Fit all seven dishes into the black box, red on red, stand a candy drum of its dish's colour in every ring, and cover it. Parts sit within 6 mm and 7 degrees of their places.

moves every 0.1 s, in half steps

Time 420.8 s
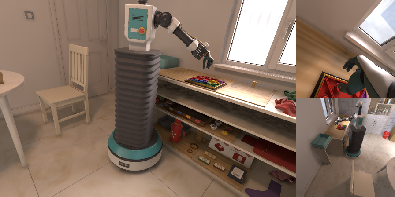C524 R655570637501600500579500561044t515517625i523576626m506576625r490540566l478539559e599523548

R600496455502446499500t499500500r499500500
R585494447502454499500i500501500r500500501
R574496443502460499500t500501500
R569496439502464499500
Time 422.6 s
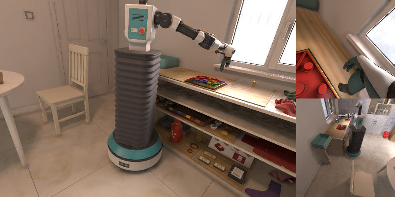C524 R684570616501600502538498593044t515517625i523576626m506576625r490540567l478539559e609506551

R493494498
hold
hold
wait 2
B498498501
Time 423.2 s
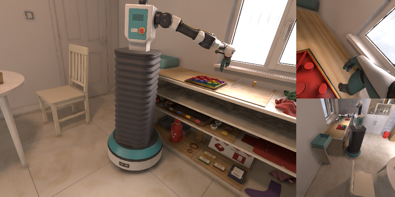C524 R683570616501600502538498593044t515517625i523576626m506576625r490540567l478539559e609506550

B496495502
B495492503
B493489503
R497496497 B491486504
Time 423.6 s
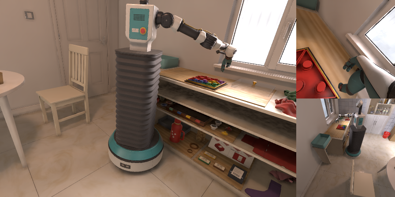C524 R686570615501600502537498593044t515517625i523576626m506576625r490540567l478539559e611506549

B489483505
B487480506
B485478507
B484476508
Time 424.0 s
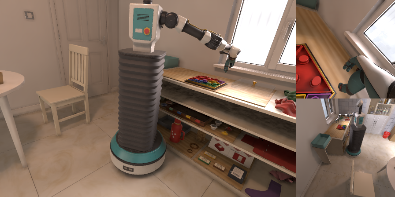C524 R692570610501600502535498593044t515517625i523576626m506576625r490540567l478539559e618506543

B483473509
B482471509
B480470510
B479468510
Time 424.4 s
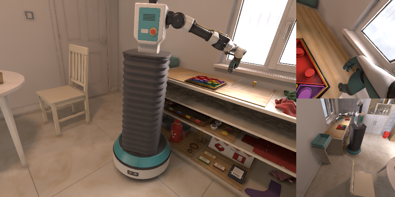C524 R699570606501600502533498594044t515517625i523576626m506576625r490540567l478539559e628506536

B478466511
B478466511
B477465511
B477464511
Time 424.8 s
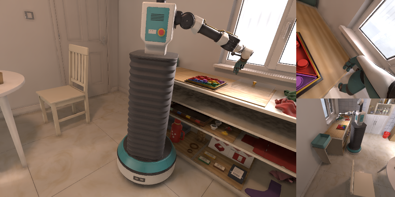C524 R710569599501600502530498595044t515517625i523576626m506576625r490540567l478539559e640506527

B476463512
B477464512
B477464511
B477465511
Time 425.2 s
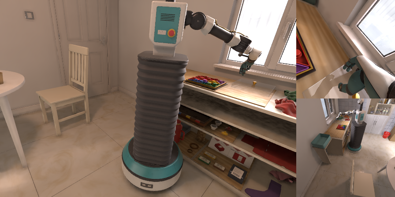C524 R722570592500600502526498596044t515517625i523576626m506576625r490540567l478539559e654506519

B477465511
B478466511
B478467511
B479468510
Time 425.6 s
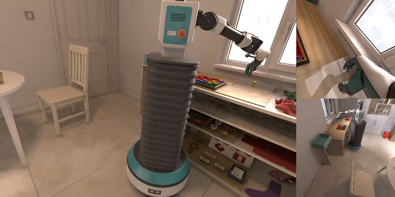C524 R732570587500600502523498597044t515517625i523576626m506576625r490540567l478539559e667505511

B481470509
B482472509
B483474509
B485477508
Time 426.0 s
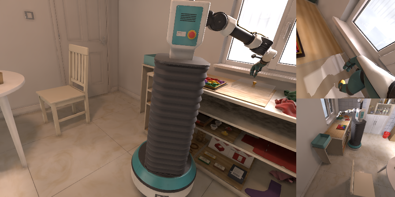C524 R741570583500600502521498598044t515517625i523576626m506576625r490540567l478539559e678505505

B486479507
B487481506
B489484505
B492487504
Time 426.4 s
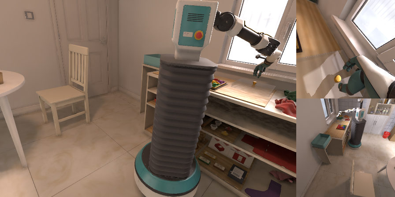C524 R746570580500600502519498598044t515517625i523576626m506576625r490540567l478539559e685505501

B494490503
B495492502
B497495502
hold
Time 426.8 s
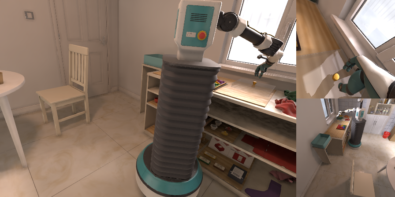C524 R748570579500600502518498598044t515517625i523576626m506576625r490540567l478539559e689505499

hold
R493504501
R493514501499498498500
R494524499
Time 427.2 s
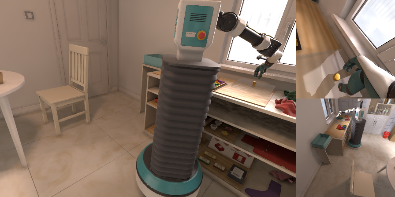C524 R748571580500600502518498598044t515517625i523576626m506576625r490540567l478539559e688507500

R494528499
R496524498
R494516499500500500500
R496506498
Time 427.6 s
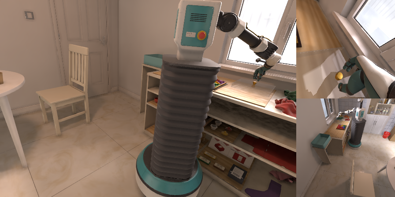C524 R748577580500600502518498598044t515517625i523576626m506576625r490540567l478539559e686511503

hold
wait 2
R491498502
R487500506
R487514506
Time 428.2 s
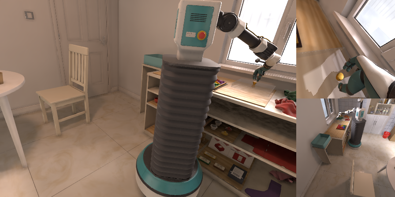C524 R747577580500600502518498598044t515517625i523576626m506576625r490540567l478539559e686512503

R491528502
R494536499
R494536499
R496524498
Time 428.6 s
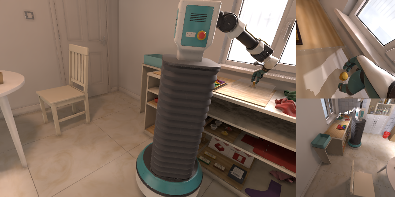C524 R746584581500600502518498598044t515517625i523576626m506576625r490540567l478539559e683516507

R496514498
R496504498
R496502498
hold
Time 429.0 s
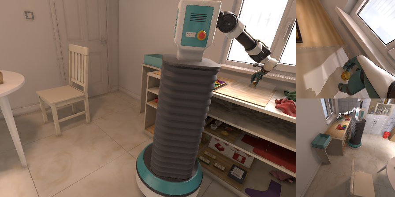C524 R747586581500600502517498598044t515517625i523576626m506576625r490540567l478539559e682517509

hold
hold
Rt500505500i500494500m500495500
hold
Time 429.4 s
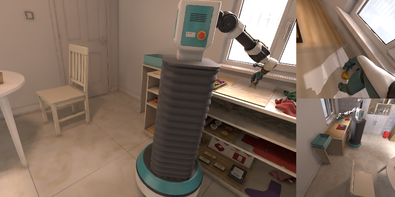C524 R747587581500600501517499598040t515518625i523573626m506573625r490540567l478539559e682517510

Ri500494500m500495500
Rt500505500i500494500m500495500
Rt500505500i500494500m500495500
Rt500506500i500494500m500495500
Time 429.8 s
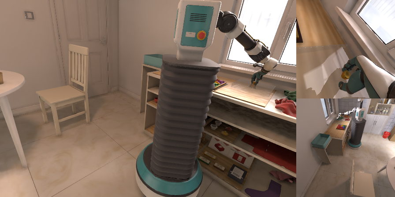C524 R747586581500600501517499598031t515521625i524566626m506568625r490540567l478539559e682517510

Rt500506500i500494500m500499500
Rt500507500i500499500m500501500
Rt500507499i500500499
Rt500508499
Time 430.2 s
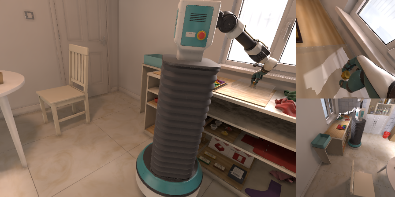C524 R747586581500600501517499598025t515527625i524565626m506569626r490540567l478539559e682517510

Rt500507499
hold
Rt500505500
hold
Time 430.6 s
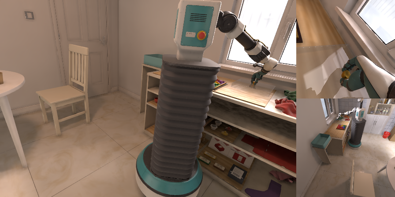C524 R747586581500600501517498598020t515532625i524566626m506569626r490540567l478539559e682517510

Rt500504500i500499500
Rt500502499i499497499m500497499r500500499
Rt500506498i499495499m500495498r500500497l501500499
Rt500507497i499494498m500494498l501501497
R496490498r500500497
R496476498r500500497l501500497
